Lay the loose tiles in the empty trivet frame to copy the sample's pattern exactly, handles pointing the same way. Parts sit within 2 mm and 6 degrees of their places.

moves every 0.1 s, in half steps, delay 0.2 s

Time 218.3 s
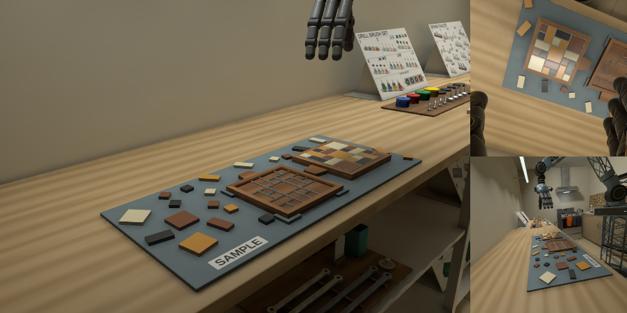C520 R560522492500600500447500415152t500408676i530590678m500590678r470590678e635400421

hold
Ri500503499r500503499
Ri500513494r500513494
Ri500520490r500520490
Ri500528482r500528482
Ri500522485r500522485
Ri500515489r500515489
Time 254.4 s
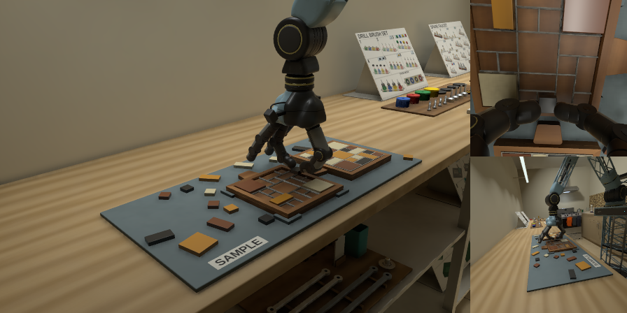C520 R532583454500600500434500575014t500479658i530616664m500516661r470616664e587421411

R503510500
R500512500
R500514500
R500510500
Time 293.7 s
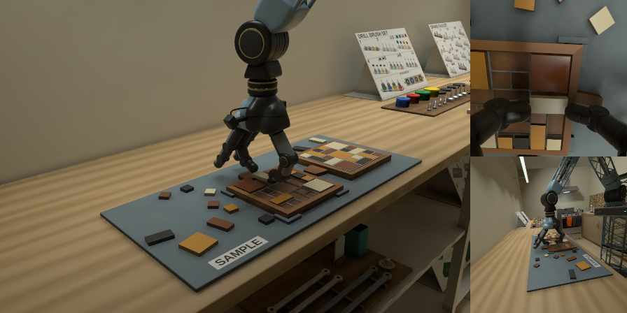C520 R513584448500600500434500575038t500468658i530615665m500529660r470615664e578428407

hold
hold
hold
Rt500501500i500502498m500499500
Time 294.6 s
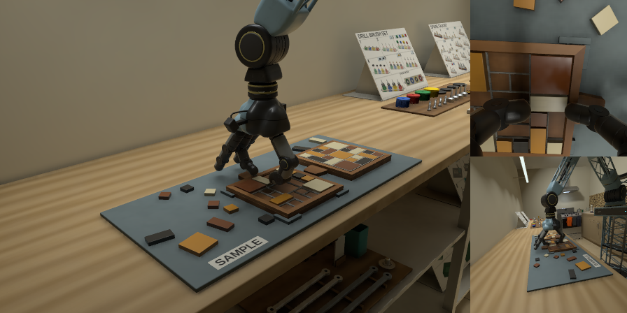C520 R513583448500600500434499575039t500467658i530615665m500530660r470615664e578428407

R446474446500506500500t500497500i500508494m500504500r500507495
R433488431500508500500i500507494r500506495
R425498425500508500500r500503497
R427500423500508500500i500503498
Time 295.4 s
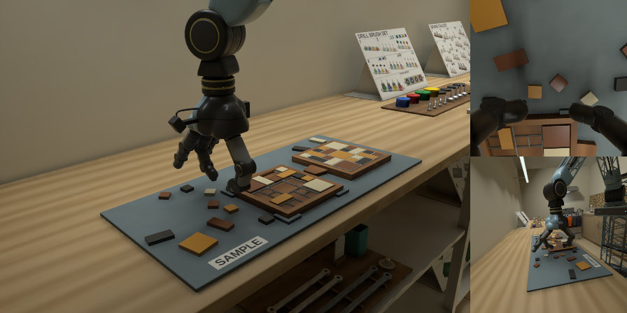C520 R488578423500600500443500582047t500464658i530625657m500534661r470624657e568432389

R427502424500508500500
R428502425500508503500
R437506435500508503500
R449512449501508501500
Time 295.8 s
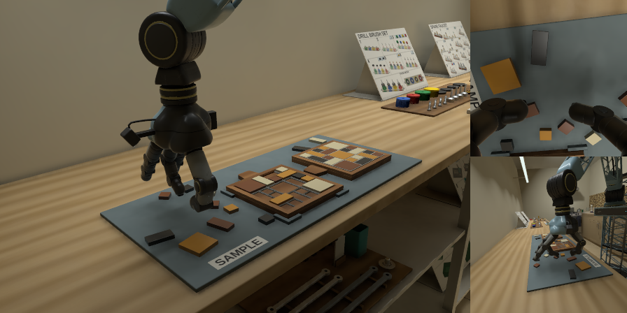C520 R473578407500600500448500585047t500464658i530625657m500534661r470624657e561439380

R466516468
R481518482499502501500
R495510494499502501500
hold
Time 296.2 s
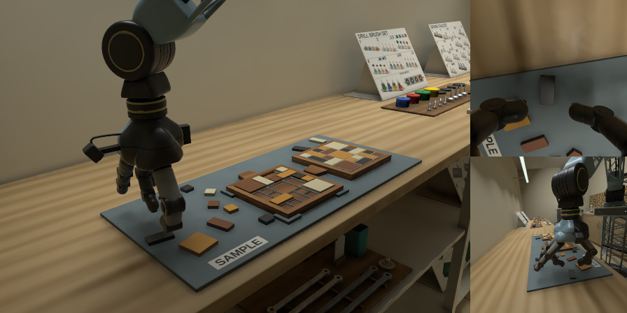C520 R465581399500600501451499587047t500464658i530625657m500534661r470624657e557445375

hold
hold
R501510501t500501500m500499500
R501520501t500504500m500495500
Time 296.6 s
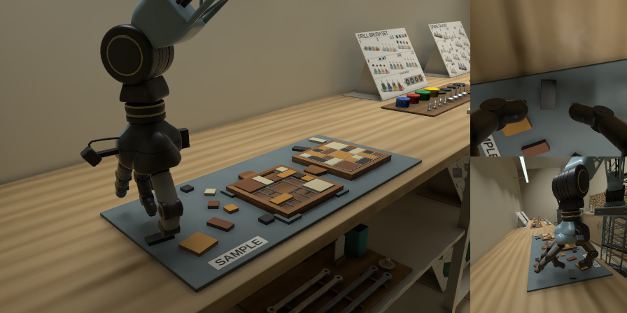C520 R465582399500600500452499588047t500464658i530625657m500534661r470624657e557445375

R503526500t500507500m500492500
R500524500t500510500m500490500
R501520499t500506500m500494500
R500516500t500504500m500495500
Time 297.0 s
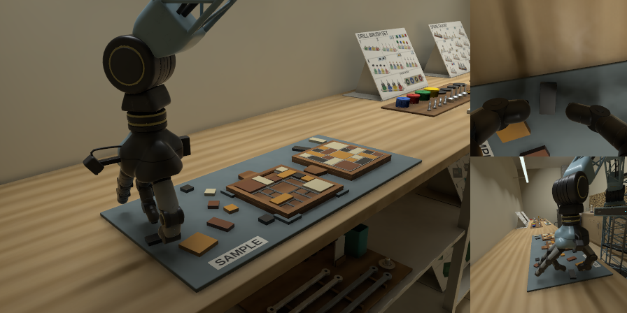C520 R465586399500600500452500588035t500469658i530625657m500527661r470624657e555448375

R500510500t500502500
R500506500t500502500
Rt500503500
Rt500500499i500498502m500497499r500498502
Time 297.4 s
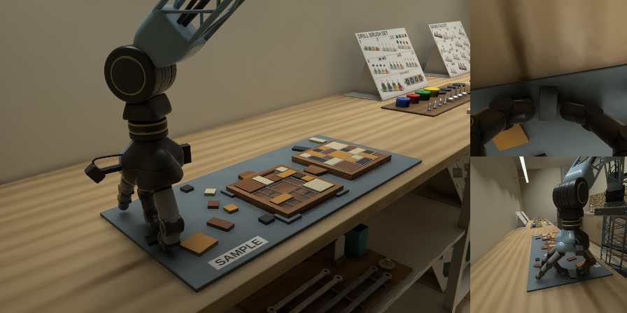C520 R465589399500600500452500588026t500473658i530625657m500523660r470624657e554449376

Rt500501500i500501500m500499500r500501500
Rt500501500
Rm500498500
Rt500505500m500495500
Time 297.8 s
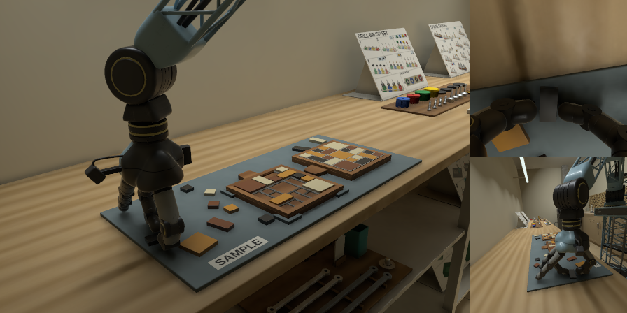C520 R465589399500600500452499588023t500475658i530625657m500521660r470625656e554449376

Rt500505500
Rt500505500m500495500
Rt500504500m500495500
Rt500499499m500499499
Rt500500498i500499501m500498498r500498502
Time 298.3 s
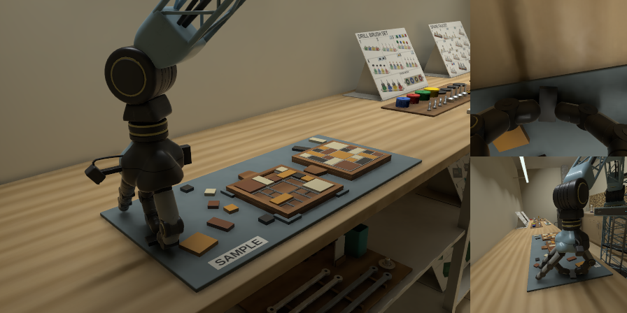C520 R465589399500600500452499588014t500479659i530624657m500517661r470625656e554449376

Ri500497502r500496503
R500496500t500502499i500496503m500497499r500496504
R501486501r500496503
R503472503500498500500i500495504r500495504
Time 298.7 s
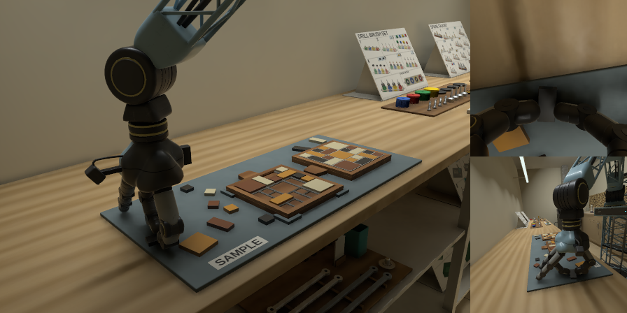C520 R465589399500600500452500588014t500478658i530621660m500516660r470622660e555449376

R511456512500496500500
R521444524500496500500r500496503
R543452548500494500500
R561470566500494500500
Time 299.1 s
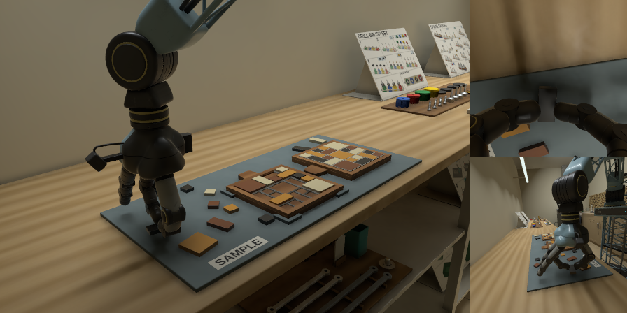C520 R467581401499600501450499587014t500478658i530617664m500516660r470617663e558443377

R572488581500492500500
R573496582499492499500
R575500581500492497500
R575500581500494497500
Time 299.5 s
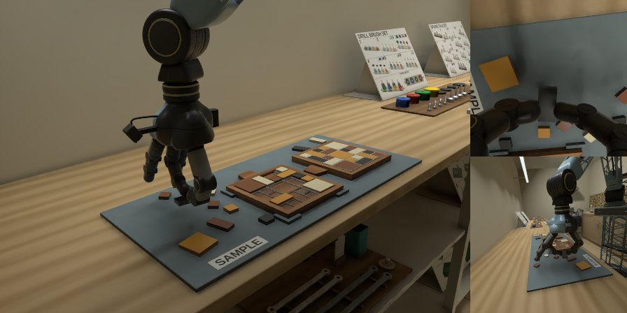C520 R481577416499600500445499584014t500478658i530616664m500516660r470616664e565434385

R573498579500494500500
R573500582500492500500
R572500581500492500500
R573500579500492497500
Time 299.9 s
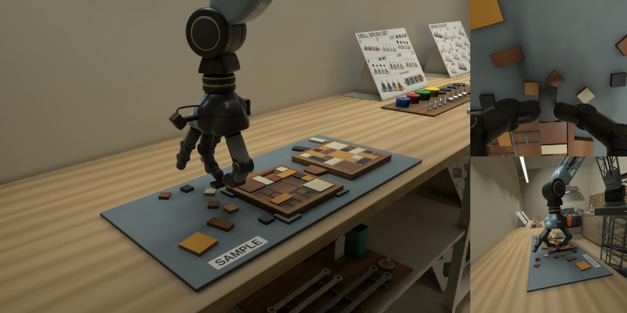C520 R496577433499600500441499581014t500478658i530616664m500516660r470616664e572429395

R575500581500494497500
R573504579501494499500
R563512567500494500500
R549520552500494500500
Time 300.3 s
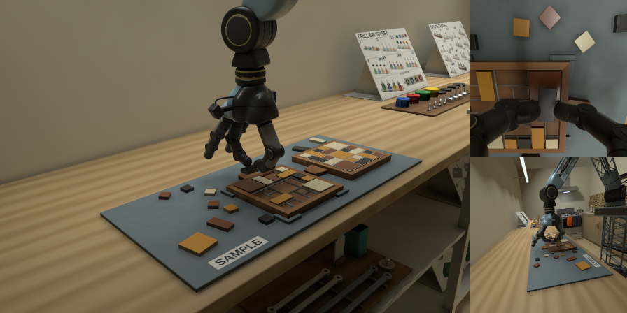C520 R511578449500600501437499578014t500478658i530616664m500516660r470616664e579426405

R529524533
R513524515501498499500
R503514503500498500500
hold
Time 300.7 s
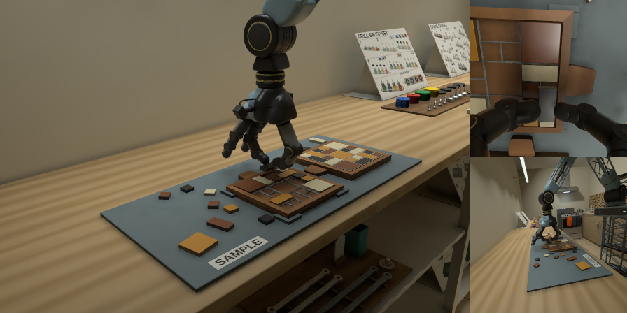C520 R518582457500600501435500576014t500478658i530616664m500516660r470616664e581427411

hold
hold
R499504501
R500510503
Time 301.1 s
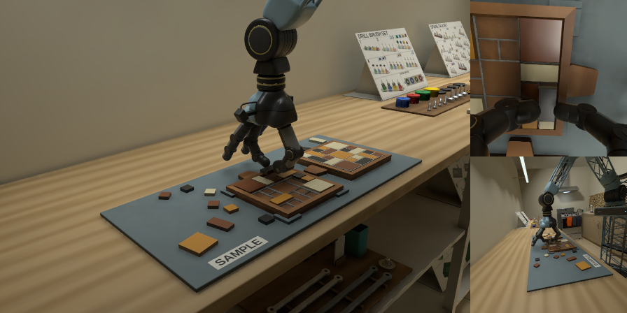C520 R518583457500600500434499575014t500478658i530616664m500516660r470616664e581427412

R501512504
R500510503
R500506500
R500504500
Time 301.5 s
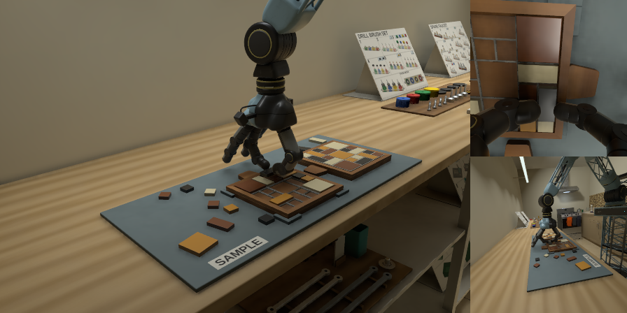C520 R518585458500600500434500575014t500478658i530616664m500516660r470616664e580429413

hold
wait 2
Rt500501500m500499500
R500496500t500501500m500499500
R500486500t500499500m500501500
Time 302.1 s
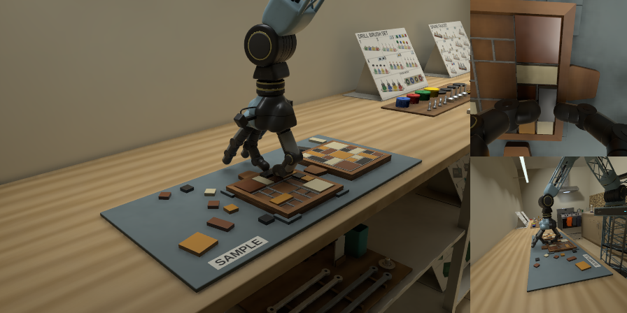C520 R518585458500600500434499575014t500478658i530616664m500516660r470616664e580429413

R496474498500498500500
R476468492500490500500t500498500m500502500
R451468484500480500500t500496500i500503497m500506500r500504497
R423478477500472500500t500497500i500506495r500506495
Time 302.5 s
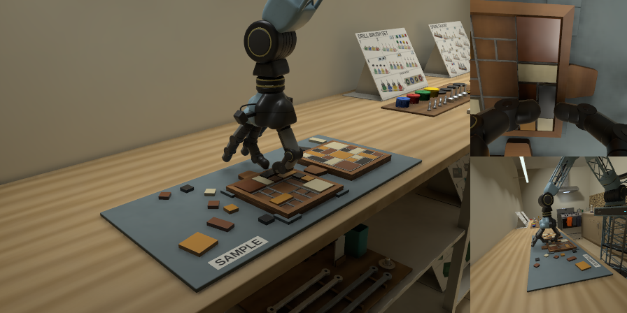C520 R517582457500600500433499575015t500478658i530616664m500517660r470616664e581427412

R405490472500468500500t500499500i500507494r500507494
R397498469500466500500r500505496
R396500470500464500500i500504497r500504497
R394500468501464501500
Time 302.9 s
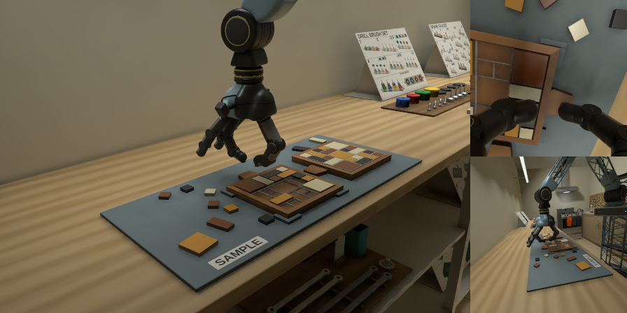C520 R501578453500600500420500560023t500475658i530622659m500522660r470622659e575433410

R396500470501464501500
R397502469500464503500
R400502469499466501500
R412506474499468501500
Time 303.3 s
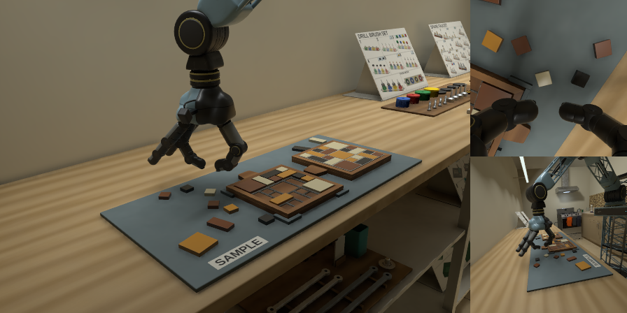C520 R479578446500600500407500537023t500476658i530625657m500522660r470625657e566444409

R428512479501472501500
R454518487500480503500
R475518493500486503500
R492512500
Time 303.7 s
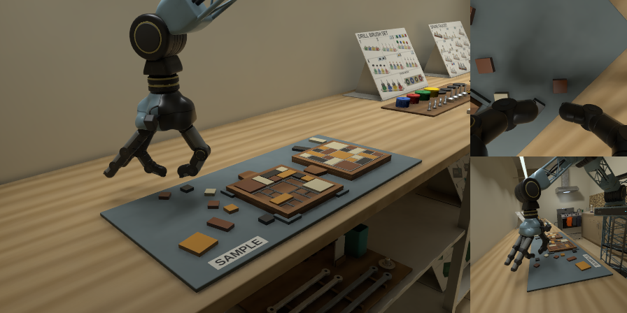C520 R462580441500600500401500516023t500476658i530625657m500522660r470625657e559457409

hold
hold
hold
R500514500
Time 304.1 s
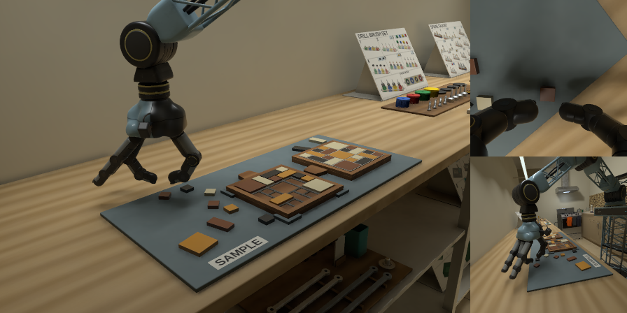C520 R460582440499600500401499511023t500476658i530625657m500522660r470625657e558458409

R501530499
R501536499
R501530499
R500516500
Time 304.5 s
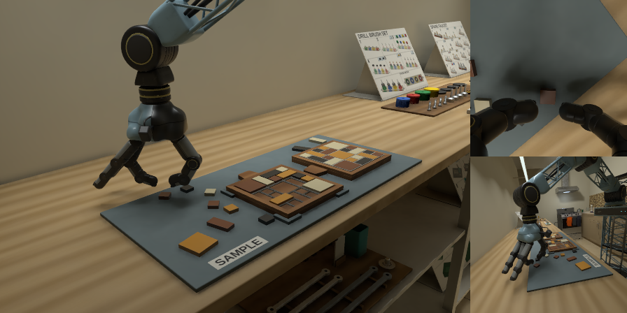C520 R460586440499600500401499512023t500476658i530625657m500522660r470625657e557461409

R500508500
hold
hold
hold
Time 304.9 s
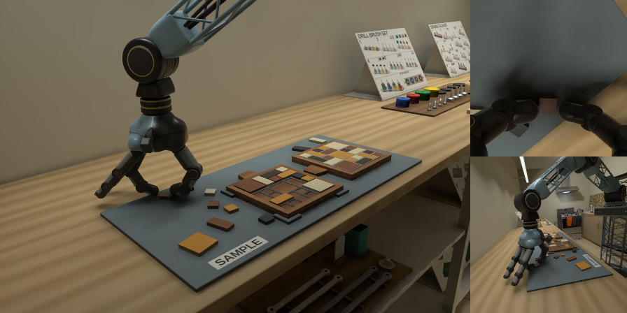C520 R460589440499600500401499512023t500476658i530625657m500522660r470625657e557462409

Rt500504500m500496500
Rt500505500m500494500
hold
Rt500504500m500494500
Rt500500499m500498500
Ri500498501m500498498r500499501
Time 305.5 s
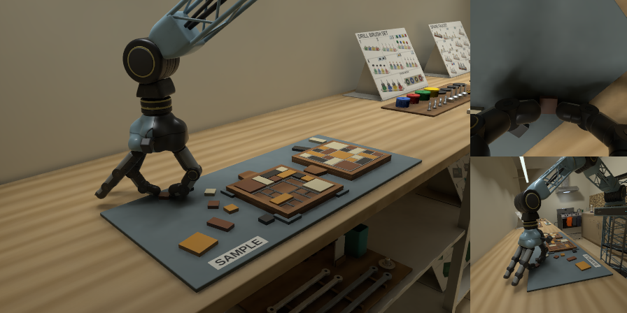C520 R460589440499600500401499512014t500480658i530625657m500518661r470625657e557462409

Ri500497503m500498498r500497503
R500500500t500501499i500496504m500497498r500496503
R500492500i500494505r500496503
R500482500i500497502
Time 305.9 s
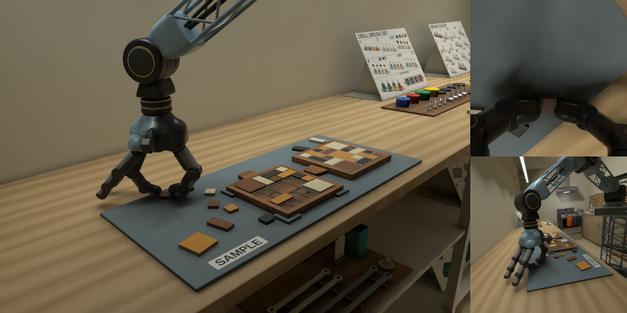C520 R460589440499600500401499512014t500479658i530623659m500517660r470622659e557462409

R506464498501494499500i500498501r500496503
R519448494501486499500i500497502r500496503
R543448486500476500500
R572460476500470500500
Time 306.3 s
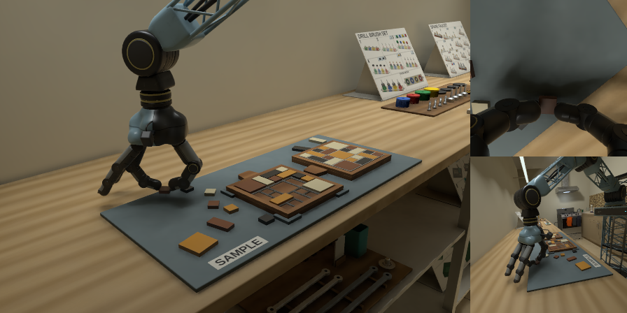C520 R462583440499600500400499507014t500479658i530618662m500517660r470618663e559457409

R592478469500468500500
R598490466499466499500
R601498466499466499500
R601500466499466499500
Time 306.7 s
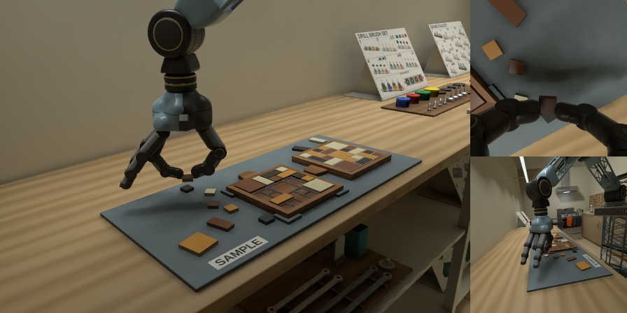C520 R479577434498600500401499485014t500479658i530616664m500517660r470616664e570439409

R600500465499466499500
R600498465500466497500
R600500468500466497500
R600502465499466499500
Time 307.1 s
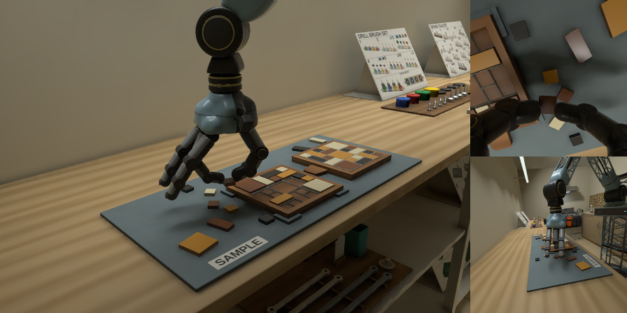C520 R499577427498600500408499461014t500479658i530616664m500517660r470616664e581426409

R591508470499468499500
R575516473499472499500
R553524482500478497500
R529526490500484497500
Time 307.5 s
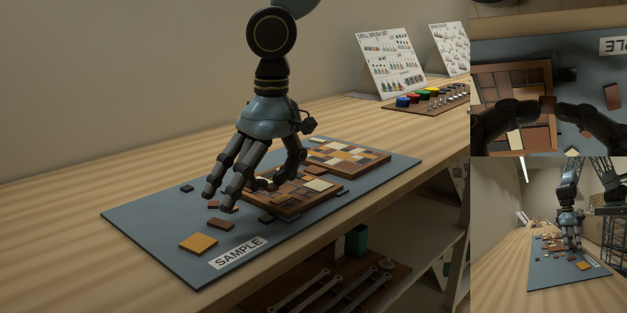C520 R518579420498600500419499441014t500479658i530616664m500517660r470616664e589418409

R510520496499490499500
hold
hold
hold
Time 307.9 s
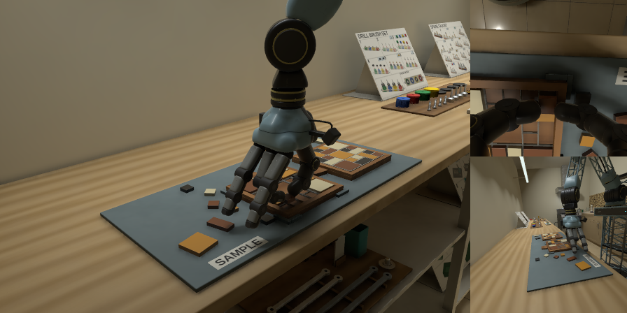C520 R521583419499600499425499434014t500479658i530616664m500517660r470616664e589419410

hold
R500506500
R500512500
R500514500
R500514500501498499500
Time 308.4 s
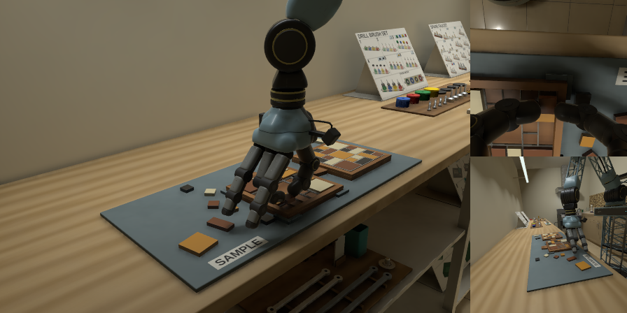C520 R521583419499600499424499434014t500479658i530616664m500517660r470616664e588420411

R500510500
hold
hold
hold
